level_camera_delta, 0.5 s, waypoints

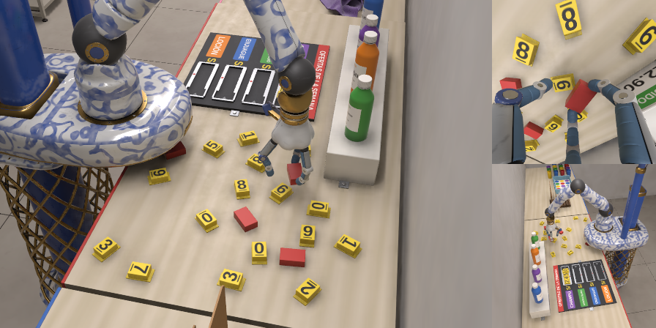R 98 876 923, 0 100 0, 99 0 11, 61, tips 0 -45 147, 32 16 150, -31 15 149. Base. Camera 945, 0 68 73, 100 0 0

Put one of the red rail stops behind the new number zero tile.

R490500636500436501485t500500500i489497498m511499498
